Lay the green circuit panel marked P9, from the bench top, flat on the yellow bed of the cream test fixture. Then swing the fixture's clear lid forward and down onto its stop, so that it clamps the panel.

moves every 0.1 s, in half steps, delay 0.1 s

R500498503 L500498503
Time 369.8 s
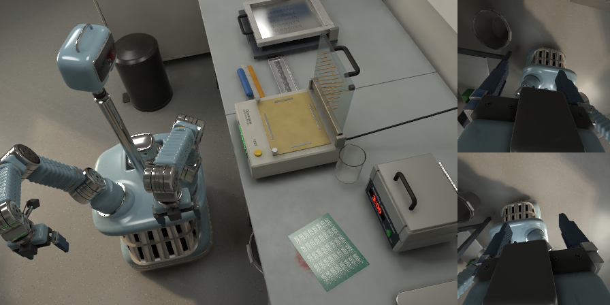C554 R339750348500600500401500483094e308725413 L439743365500600500401500483094e444725434

R500492503 L500492503
R500480500e502484499 L500480503e499484498
R500464500e502466499 L500464500e499466498
R500450503e500454497 L500448500e499456496
R500444503e504456495 L498442501e497456492
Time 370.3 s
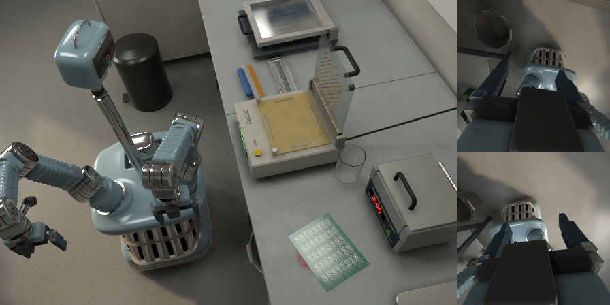C554 R339745348500600500401500483094e308721413 L439738365500600500401500483094e444721433

R500446500e504456495 L500446503e498456494
R501452502e502456499 L500454503e499456498
R500452503e500456500 L501454502e499456498
R500454503e500456500 L498454501e499458498
R498458501e500456500 L500458500e503458500
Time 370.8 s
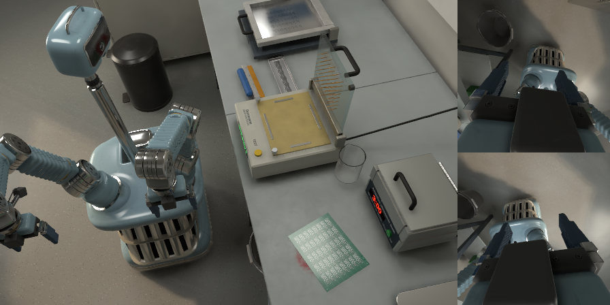C554 R339732348500600500401500483094e309710413 L439725365500600500401500483094e443710433

R500470500e495458504 L501470502e506458508
hold
hold
L498498501
hold
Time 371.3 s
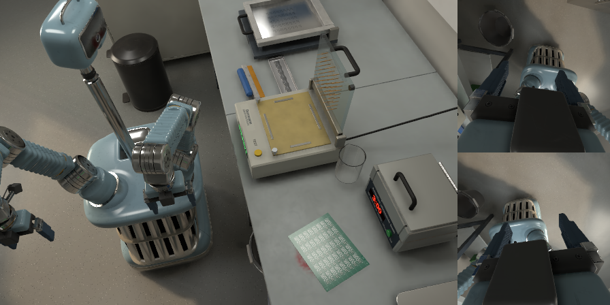C554 R339728348500600500401500483094e308702413 L439721365500600500401500483094e444702434

R500496503
L501496502
L520496497496496498500
L548498490491490495500
L579500481485484491500
L602500474480480488500
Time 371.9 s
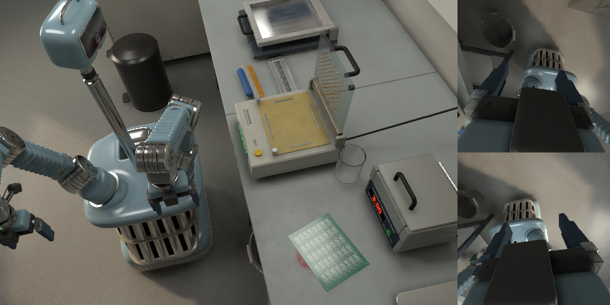C554 R339728348500600500401500483094e308702413 L444721364501600497402501480094e445702434

L616500470477476487500
L623500470475476487500
L623500470476476486500
L625498471476474486500
L622498471476474486500
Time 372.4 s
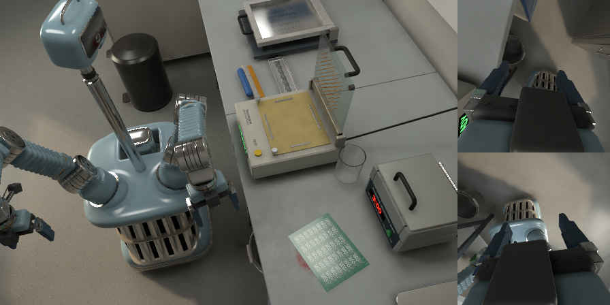C554 R339727348500600500401500483094e308702413 L473722356514597481408505461094e450703436

L623498470475476484500
L622498471475476484500
L623496470476476486500
L623496470476474486500
L623498470475474484500
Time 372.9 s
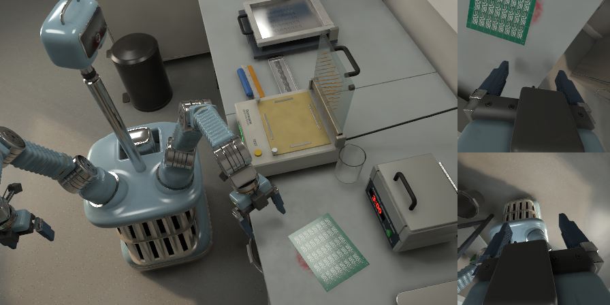C554 R339727348500600500401500483094e308702413 L504722348531589466420505441094e455706432

L620496472475476484500
L617496475476478486500
L591506480481482489500
L556522487487488493500
L524520494
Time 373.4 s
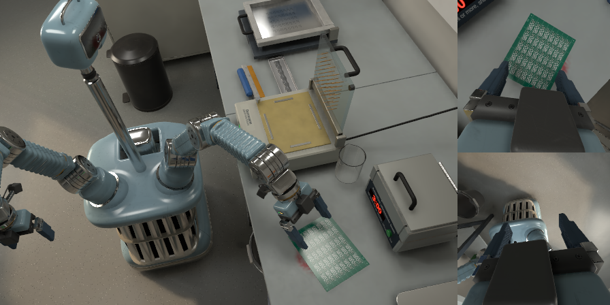C554 R340728348500600500401500483094e308702413 L533723341548578459434501425094e461713423

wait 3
L498496501
hold
hold
L497494502
L497492502
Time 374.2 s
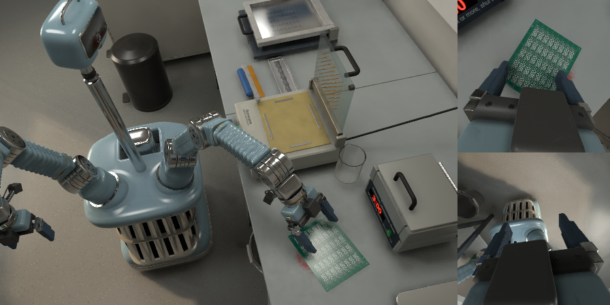C554 R340727348500600500401500483094e308702413 L537726340550575458436500424094e461712424

hold
hold
L498498501
L501508502
L501518502
L501520502
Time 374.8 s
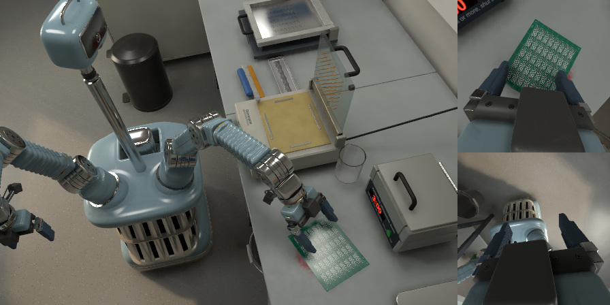C554 R340727348500600500401500483094e308702413 L537726340550575458436500424094e461712424

L496514501
L477508500500506500500
L457508500501512502500
L443508501501518502500
L437508501501520502500
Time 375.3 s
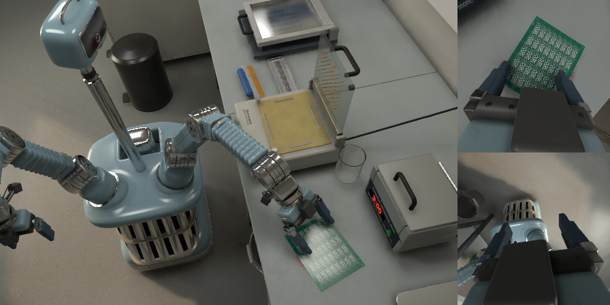C554 R339727348500600500401500483094e308702413 L533729341549575455433500426094e460709429

L437508501501520502500
L436508502504518502500
L436508502504520502500
L436508502502520503500
L436508502501520502500
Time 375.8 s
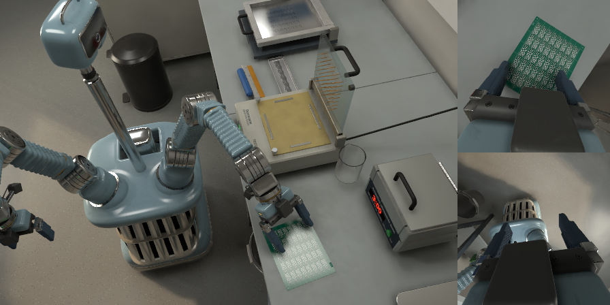C554 R339728348500600500401500483094e308702413 L518729341542574448422500438094e457705440

L437508501503518500500
L450510501504516502500
L463510501504512502500
L477510503
hold
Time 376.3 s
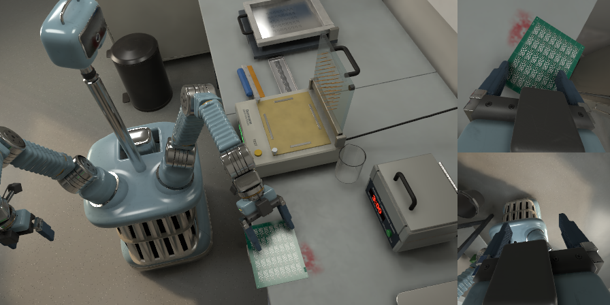C554 R339727348500600500401500483094e308702413 L505729341534574443414500449094e456704447

hold
L497510500
hold
L494498499504502499460
L490480497506500498460
L479472489513498487460
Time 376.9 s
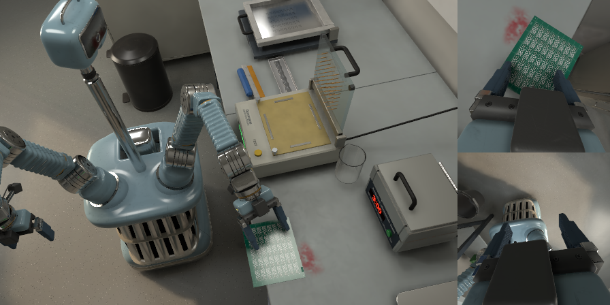C554 R339728348500600500401500483094e308702413 L504729341534575443413501450077e455703448

L454476477523494474468
L436488466532492463500
L431490463535490457500
L432490464534490456500
L429490464534490456500
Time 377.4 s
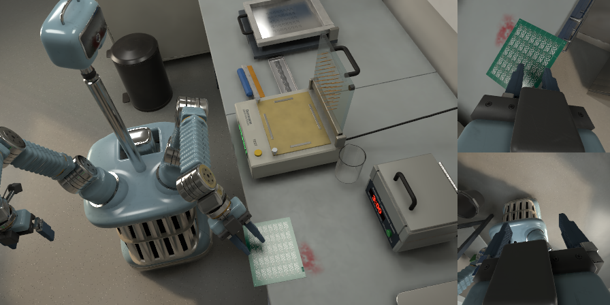C554 R340727348500600500401500483094e308702413 L491725334557574464421535449038e450704434

L438494469535490457500
L453498478535490457500
L471504489535490457500
L489510499535490457500
L498516504535490457500
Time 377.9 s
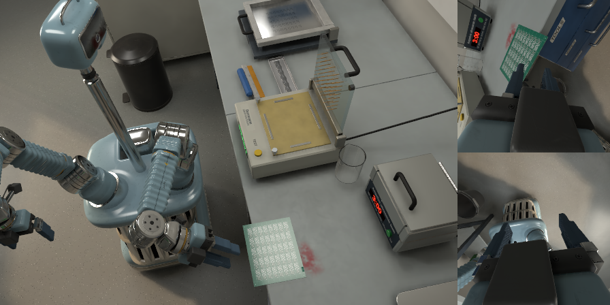C554 R339727348500600500401500483094e308702413 L479725328583554490447575461038e436709414

L503516508535490457500
L503516508535492457500
L503516508535490457500
L508516507534490459500
L512514506532492463500
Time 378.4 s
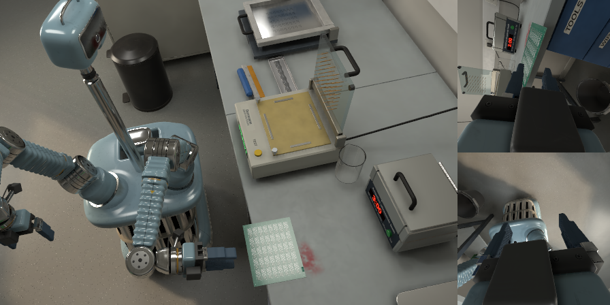C554 R339727348500600500401500483094e308702413 L479730329598519510483597486038e429713405

L523508507524494472500
L537502509513496485500
L546500510
L546498510
L533498507
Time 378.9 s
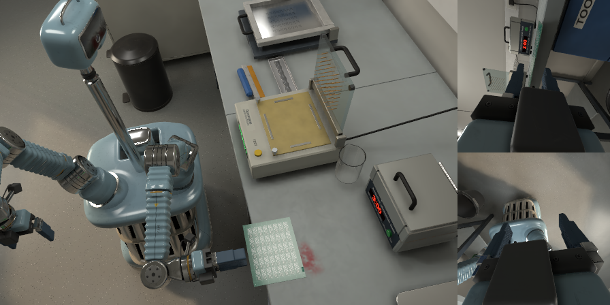C554 R339727348500600500401500483094e308702413 L487732331599500515500600500038e429716401

L516498505
hold
L500496503
hold
L500496503499500498500
L504496505499502498500
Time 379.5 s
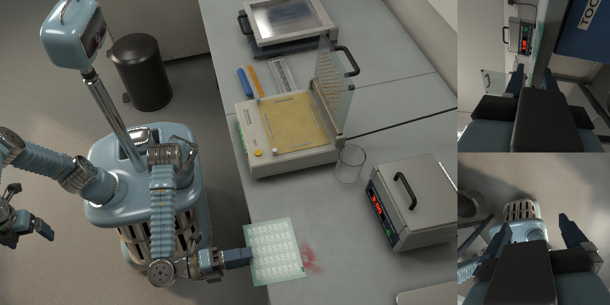C554 R339727348500600500401500483094e308702413 L491732332599500515500600500038e430716402

L509496508
L506498508500502500500
hold
hold
hold
L501496502500500500462
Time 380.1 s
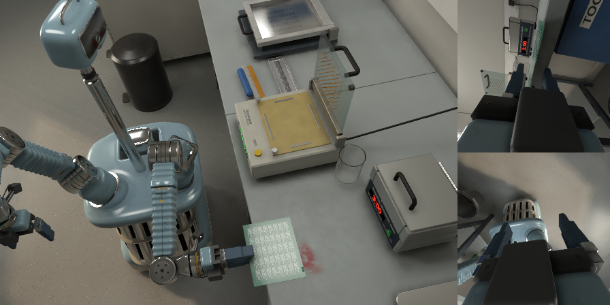C554 R339727348500600500401500483094e308702413 L492732333599500514500600500038e431715403

hold
hold
hold
hold
hold
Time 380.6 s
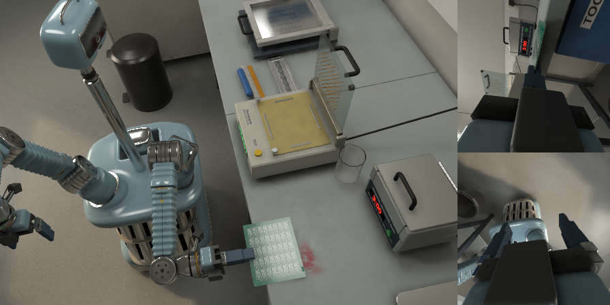C554 R339727348500600500401500483094e308702413 L492731333599499514501600500001e431715403

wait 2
L500494503
L499474506
L503448513498500501500
L508424529498500504500
L512414549498500507500
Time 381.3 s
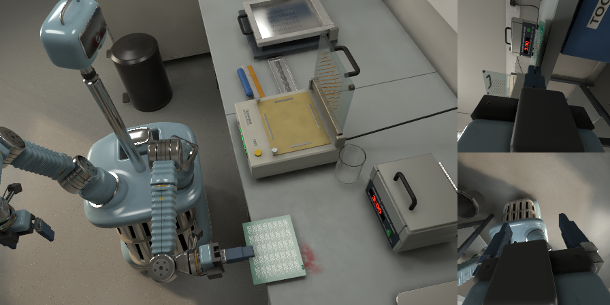C554 R339728348500600500401500483094e308702413 L492727333599500514500600500001e431714405

L515410562497498510500
L517414571497498510500
L519424579500498510500
L520432591499498511500
L522446597499498511500
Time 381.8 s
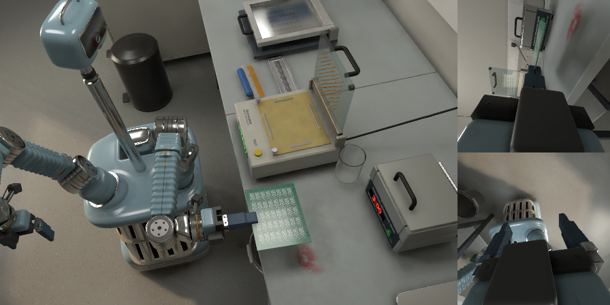C554 R339727348500600500401500483094e308702413 L496706349599509515492600498001e437705421

L523458604497498510500
L523470608497500510500
L523478611497498510500
L523484608499498511500
L523486608499498511500
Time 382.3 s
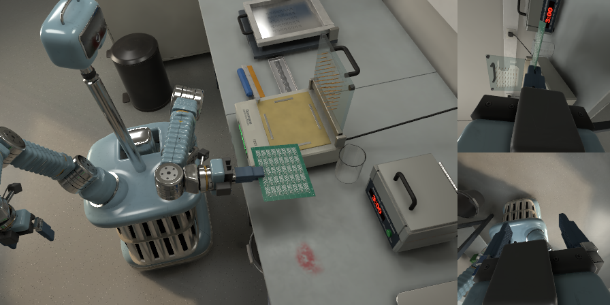C554 R339727348500600500401500483094e308702413 L502697375597519515482598497001e449701445

L523488611499498511500
L522488612497498510500
L522488610497498510500
L522486610500496510500e521524580
L522492607500496510500e500518581
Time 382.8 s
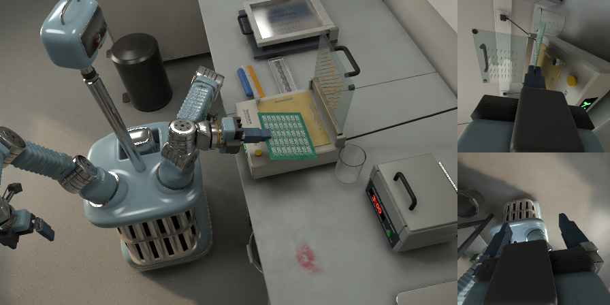C554 R340727348500600500401500483094e308702413 L508694403595528515472596495001e462707468

L521498595499498508500e483516579
L521518562e479512562
L518532526e481506538
L513534507500498500500e485500519
L505522504e489500511
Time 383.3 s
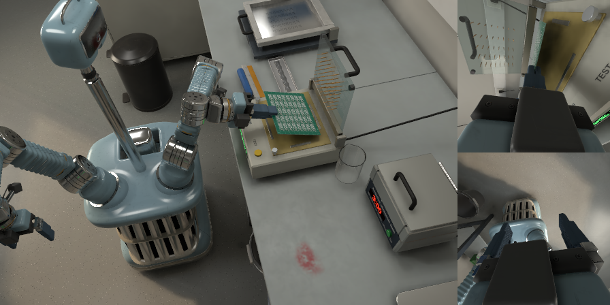C554 R340727348500600500401500483094e308702413 L514697422593534515467594494001e460711485

L500510503
hold
hold
hold
L498496501500500500527
hold
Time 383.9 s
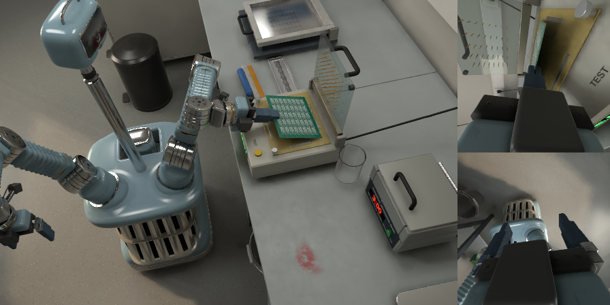C554 R340727348500600500401500483094e308702413 L515701422593534516467594494001e458711487

hold
hold
hold
hold
L500500503499500506500
L501504502498500514500e488492497
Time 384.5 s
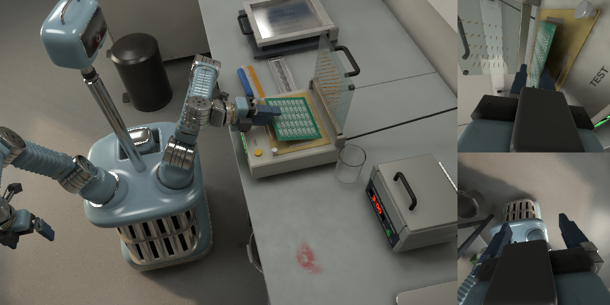C554 R340727348500600500401500483094e308702413 L515701422593534516466594494028e458711487

L502506503496500524500e478486492
L500508503493500533500e476484486
L498510501493500536500
L498510501492500539500
L498512501494500538500
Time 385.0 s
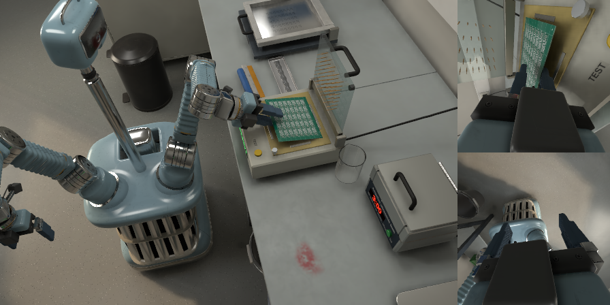C554 R339727348500600500401500483094e308702413 L515704422581557514444582490028e455708484

L498510501494500535500
L497506502495500529500
L494502502495500519500
L490500500497500510500
L486500498
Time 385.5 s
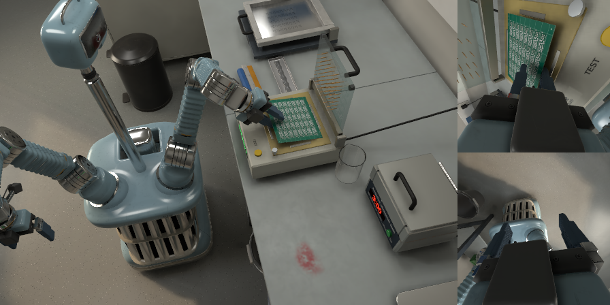C554 R340727348500600500401500483094e308702413 L514706422564576511425565487028e456707478

L483498498e491496502
L482496499e487496503
L477488500500500497500e486494498
L474472500502500493500e484492492
L479456499503500488500e486490488
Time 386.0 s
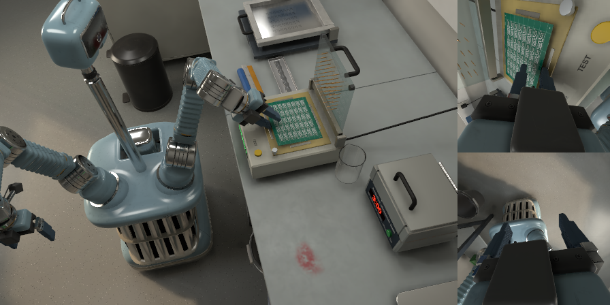C554 R340727348500600500401500483094e308702413 L511705421565575511426566487028e454706478

L492450499502500483500
L494456502502500486500
hold
L498492501
hold
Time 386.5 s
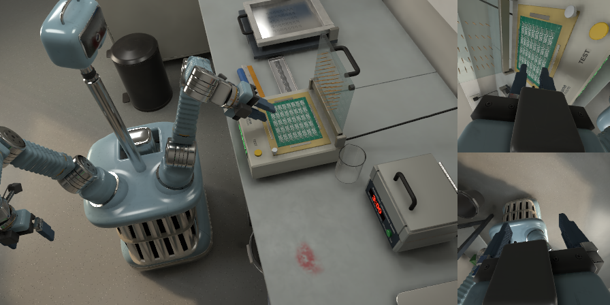C554 R339727348500600500401500483094e308702413 L509697421572569512432573488028e452704476

hold
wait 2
L511478517501500494540e488498501
L526458533501500489540e484496505
L539438551502498483540
L547426557504500479536
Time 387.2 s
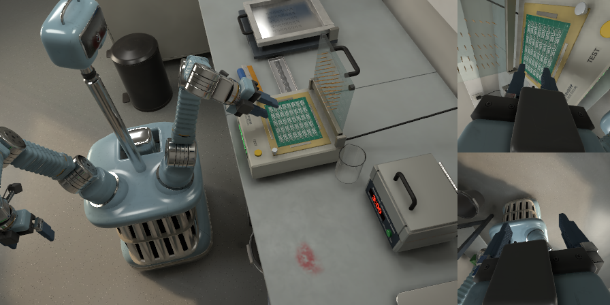C554 R340727348500600500401500483094e308702413 L511693424574566513435575489041e450704476

L552418564504500476500
L552416566504500476500
L553416568504498476500
L554416567504498476500
L561430559504500479500
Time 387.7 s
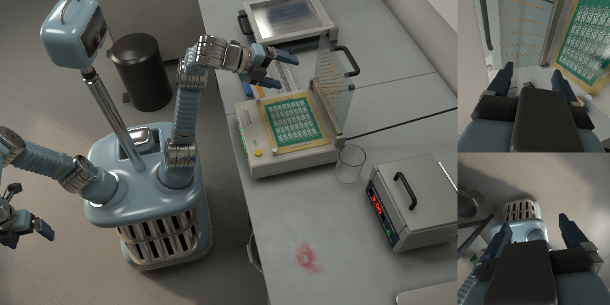C554 R339727348500600500401500483094e308702413 L525674439585551515450586491077e449704476

L571444552502500483500
L574470536
L571490523501500494500
L558500513
L542502508
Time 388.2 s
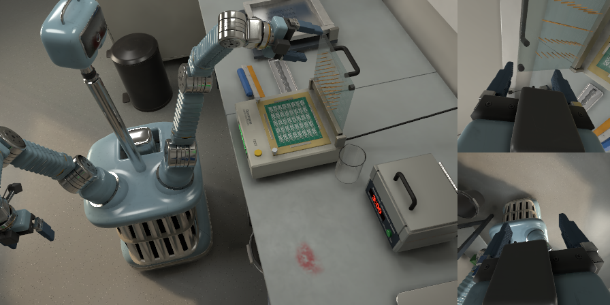C554 R340728348500600500401500483094e308702413 L542663450590541516459591493077e452703470

L521500504
hold
hold
L500508503
L500518500
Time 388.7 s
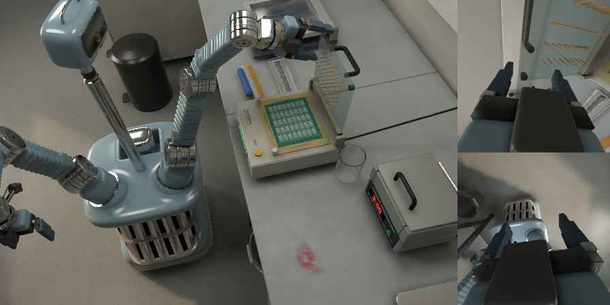C554 R340727348500600500401500483094e308702413 L548664451590541516460591493077e454703467

L496518501
L486510498
L475502497
L464500495500500497500
L451504492501500492500
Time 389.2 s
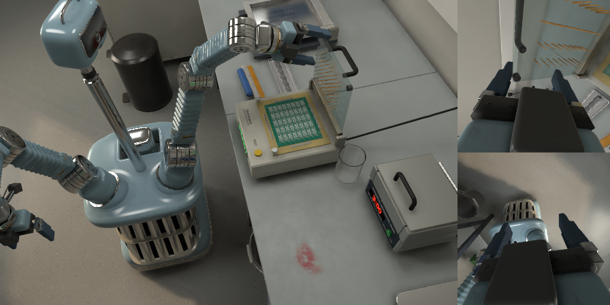C554 R340727348500600500401500483094e308702413 L546667450590540516461592493078e452704474

L440508491503500485500e473514569
L434516490506500475500e467522581
L431522490505502468500
L429532490503502475500
L427540488502500483500
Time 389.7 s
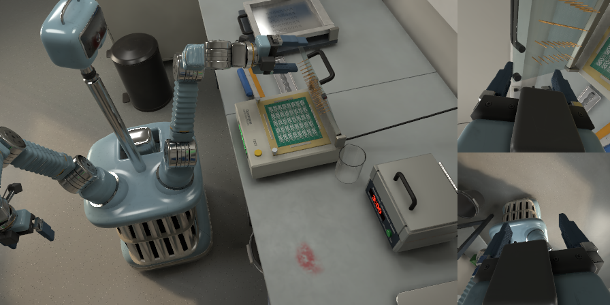C554 R339728348500600500401500483094e308703413 L531670448596522517478597496077e444708491

L429546487501500492500
L432554487
L440554488500500503500
L448554485499500506500
L461548482497500510500e502504506
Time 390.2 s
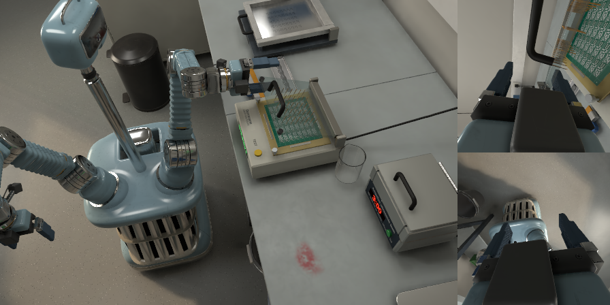C554 R340727348500600500401500483094e308703413 L514684444597515517486599498078e436712502

L470542481497500512500
L478534482497500512500
L482528484499500511500
L477518487499500508500
L470508491
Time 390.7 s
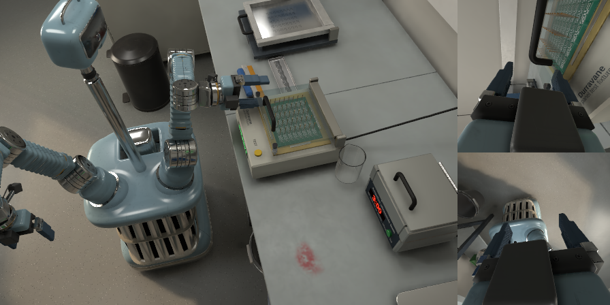C554 R340727348500600500401500483094e308702413 L507695440596523517477597496078e436712502

L465496494500500503500
L468484495
L479464499498500501500
L496452501e492488483
L515462506e485488487
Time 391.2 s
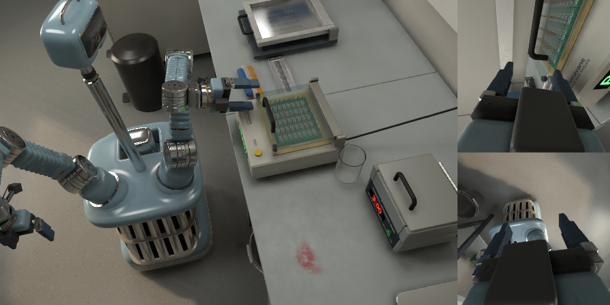C554 R339727348500600500401500483094e308702413 L500693437595526517475597496077e436711500

L530482509e486494495
L534500511
L527508509
L515514506
L505514504
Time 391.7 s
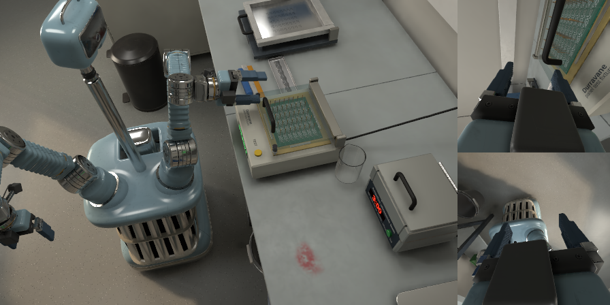C554 R339727348500600500401500483094e308702413 L506689439595526517475597495077e434710499

L500516503
L501518502
hold
L502508503
hold
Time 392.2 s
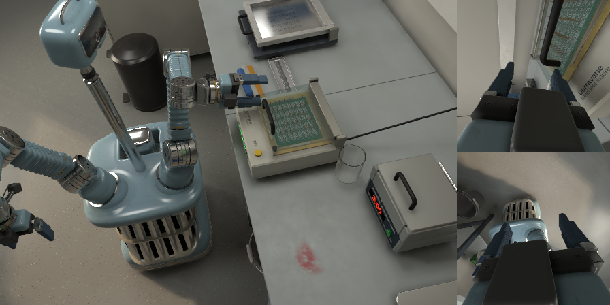C554 R339728348500600500401500483094e308702413 L506692439595525516476597495074e433711500

hold
L502486503502500503520
L498466501
L484448499
L468442497
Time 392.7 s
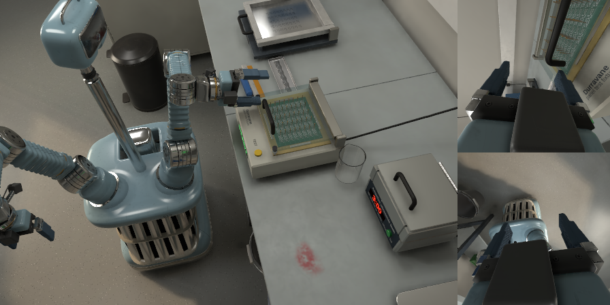C554 R340727348500600500401500483094e308702413 L506688439595526517474597496094e434710499

L444448493
L426458489e470486478
L417464488e447486478
L420470489e437486478
L436476489e442490481
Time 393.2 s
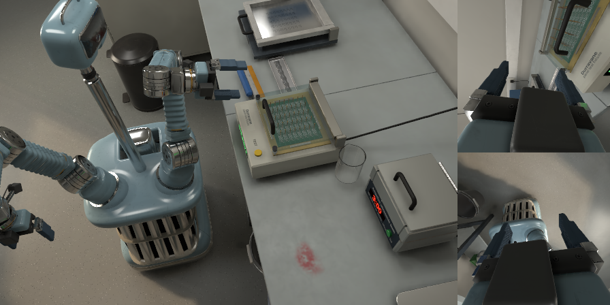C554 R339727348500600500401500483094e308703413 L490677436595526517474597496094e428707493

L452480494e452494484
L475488497e473498491
hold
hold
hold
hold
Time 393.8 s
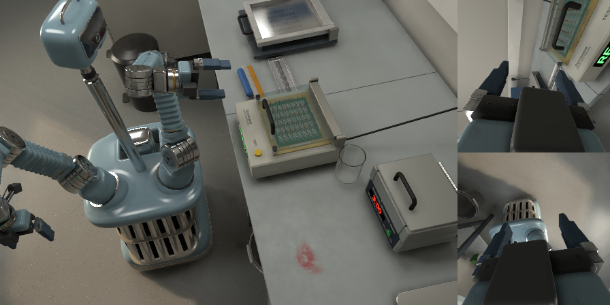C554 R339727348500600500401500483094e308702413 L482674435595526516474597496094e418705490

hold
hold
L501498504
hold
hold
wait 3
